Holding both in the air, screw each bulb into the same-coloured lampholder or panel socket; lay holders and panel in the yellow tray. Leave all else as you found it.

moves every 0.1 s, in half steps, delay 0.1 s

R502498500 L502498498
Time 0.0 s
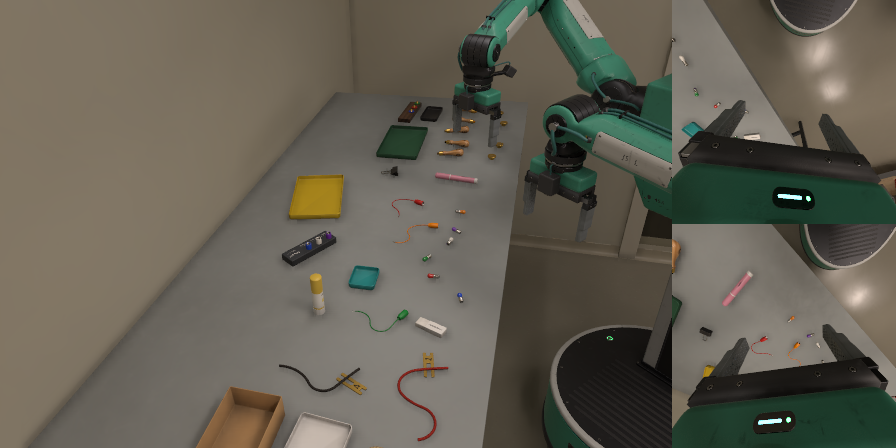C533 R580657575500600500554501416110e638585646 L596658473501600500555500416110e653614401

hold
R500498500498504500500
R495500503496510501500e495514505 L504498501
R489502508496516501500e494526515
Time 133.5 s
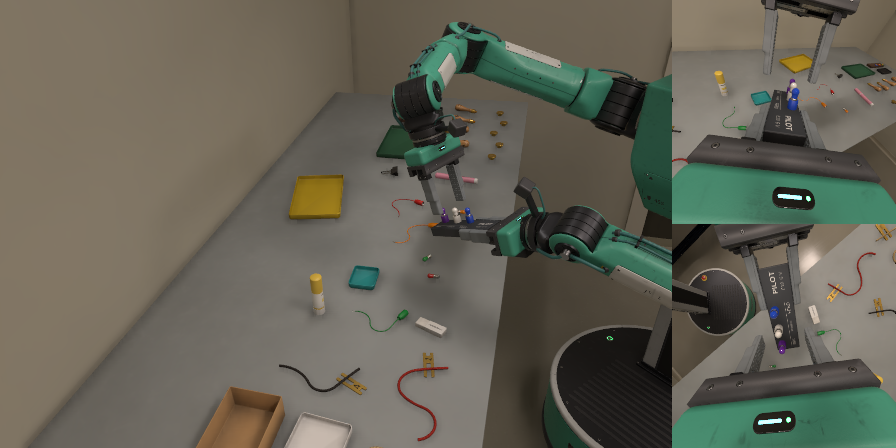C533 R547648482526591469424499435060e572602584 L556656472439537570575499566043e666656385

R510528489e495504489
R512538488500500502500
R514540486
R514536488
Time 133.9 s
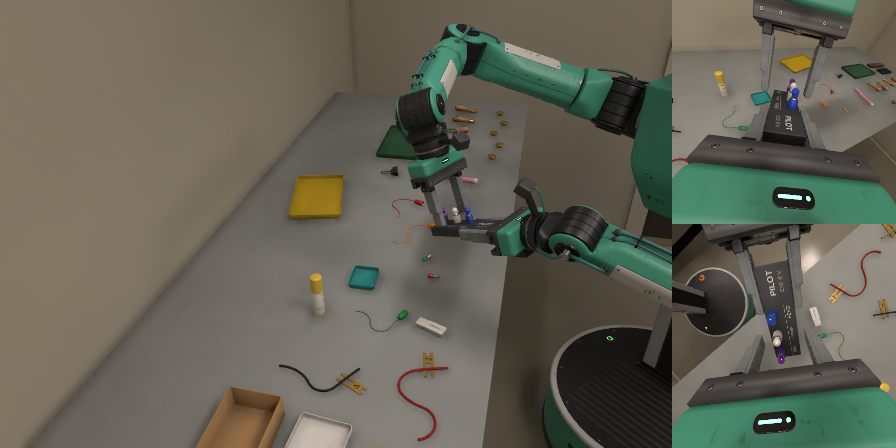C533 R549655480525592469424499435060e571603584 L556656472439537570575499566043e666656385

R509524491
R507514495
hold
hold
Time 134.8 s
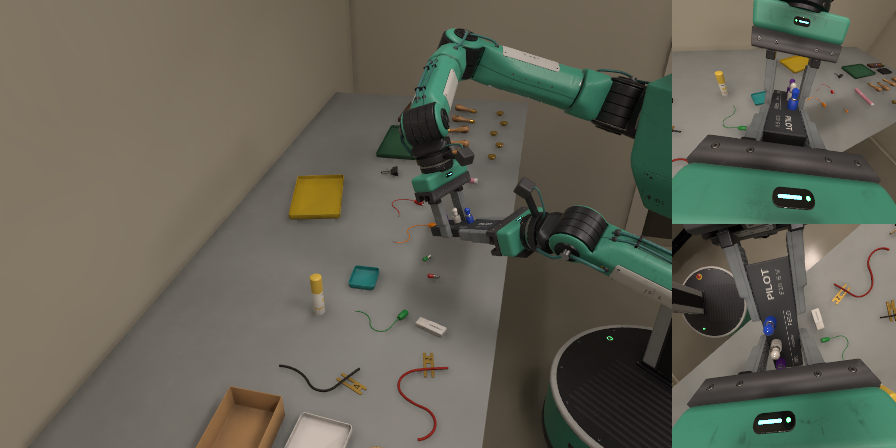C533 R550660479525592469425499434044e570605582 L556656472439537570575499566043e666656385

R504496501500500502490
R502498498500498502490
hold
R502498500500500500500
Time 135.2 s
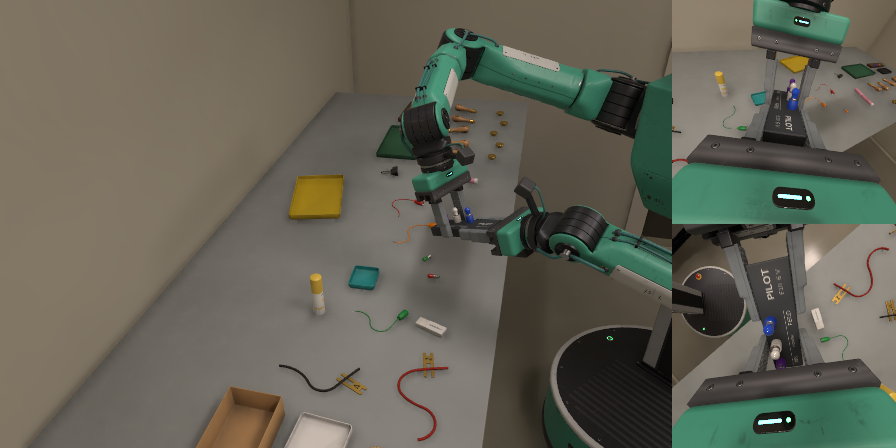C533 R550660479525592469425499434043e570605582 L556656472438537570575500566043e666656385

hold
hold
hold
L504498499500500500513
hold
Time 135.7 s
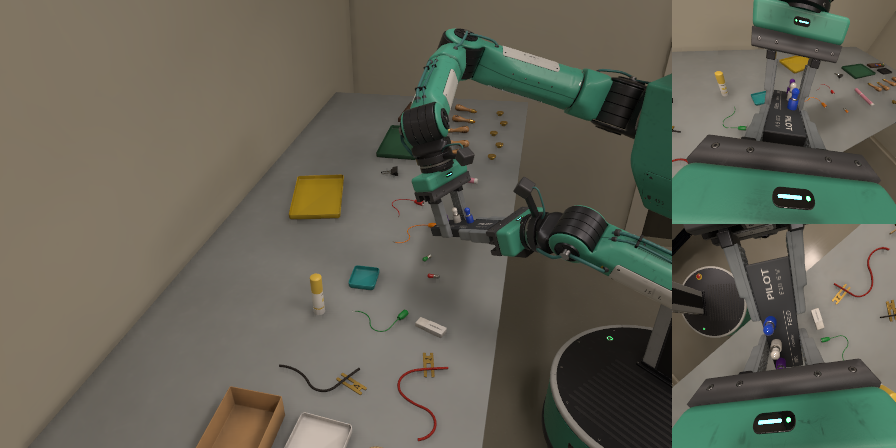C533 R550660479525592469424499434043e570605582 L556656472439537570575500566043e666656385

hold
hold
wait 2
R497502508 L509494493
R487508518500498500500 L519488482
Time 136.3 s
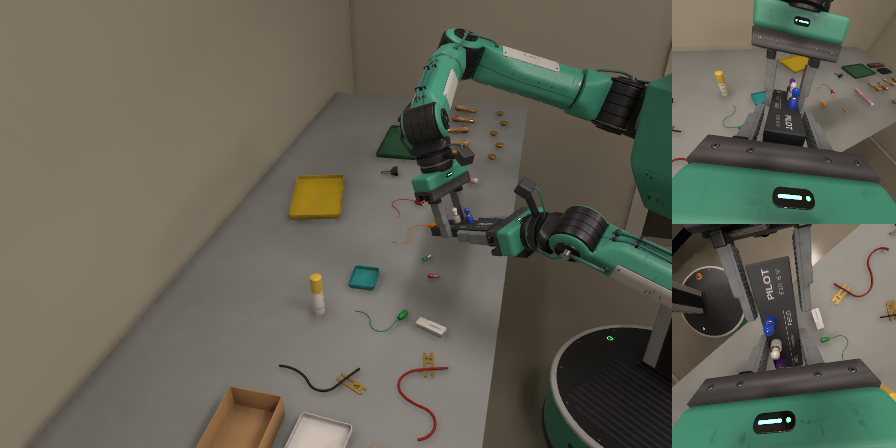C533 R550660479525592469425499434043e570605582 L556656472439537570575499566056e666656385

R470516538499494504500 L529482470
R455522558497484508500e500520528 L536478461
R446526579496468514500e503524539 L533480466
R440526596495450520500e504528543 L523484477
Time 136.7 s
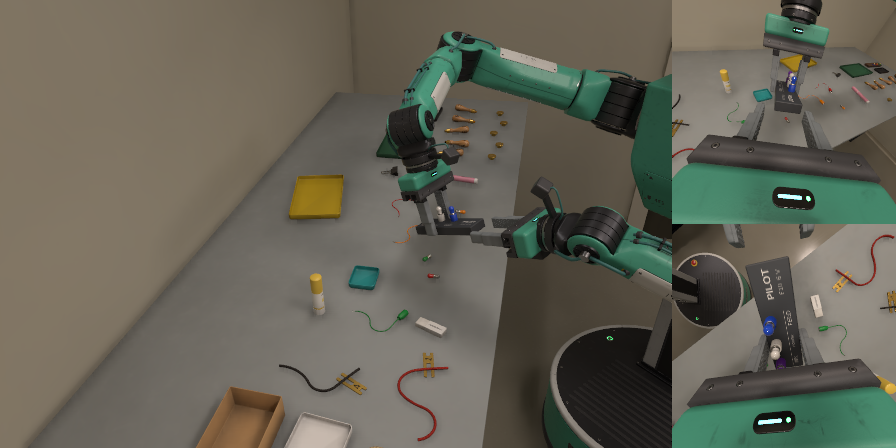C533 R542665488524592470430495428043e570608587 L562652465438537569575500567056e671655381

R435524604494438525500e506530545 L512492490
R432522607494432525500e506528541
R434520610496430526500e507526537
R436520608498428526500e507524533
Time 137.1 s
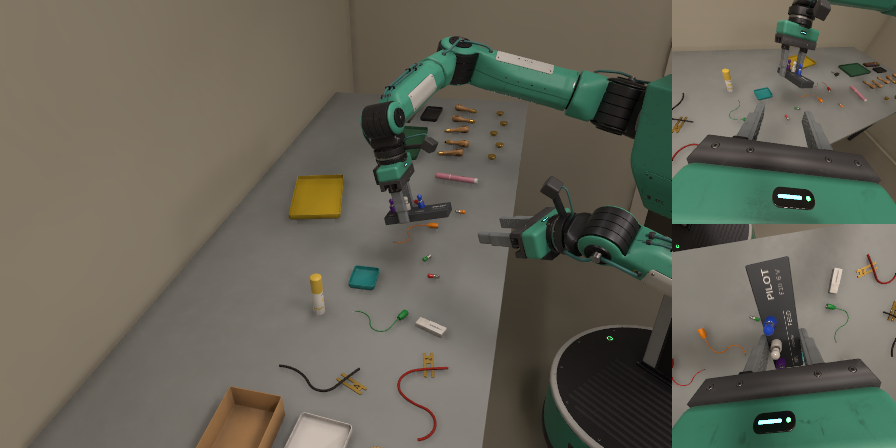C533 R528670511520595476471482406043e572614598 L564651463439537570575499566056e674655379

R434520606499428524500e508524529
R434520608499426522500e507518523
R434522608501426520500e505520519 L504498499
R434520608501426520500e504516515
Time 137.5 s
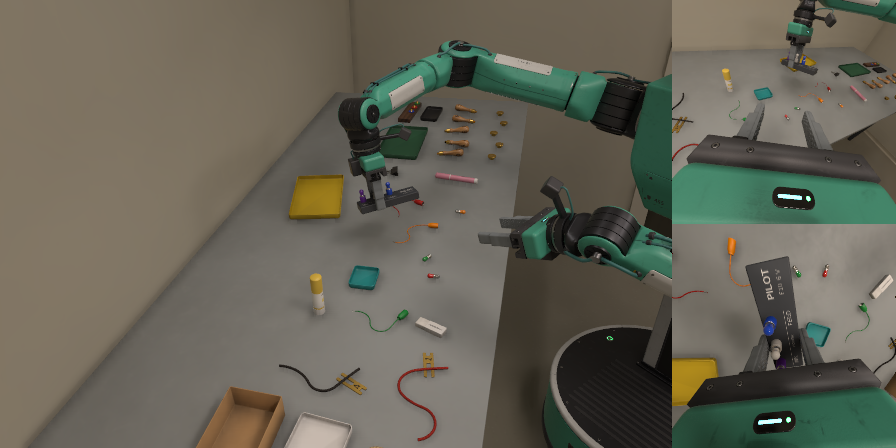C533 R514675534514598483525480405043e574619606 L564651463439537570575499566056e674655379

R432520607501426518500e503512508
R432520607503426519500
R432520609506424517500
R432520609506424515500
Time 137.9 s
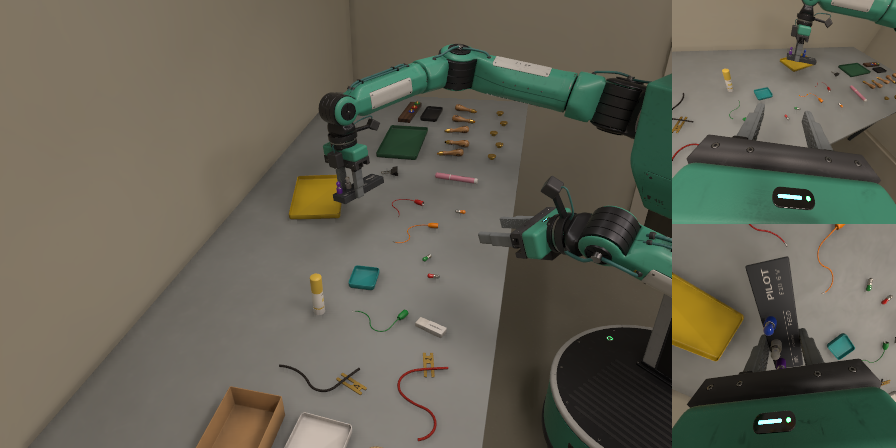C533 R501680554509599490567486427043e575622609 L564651463439537570575499566056e674655379

R434520608506426513500e488514482
R437524600508430513500e489512478
R448534581507440511500e486518474
R461544559505456507500
